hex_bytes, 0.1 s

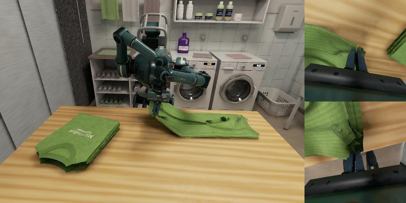R 31 472 1005, -12 99 1, -99 -12 3, 4. L 26 474 788, -11 99 0, -99 -11 4, 6. Base. Camera 621, 1 46 89, 100 -2 0

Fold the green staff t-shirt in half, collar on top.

7F77D279C7E77EB7FFFCE7FE7CA7B37EB7E97FCEE9800800800
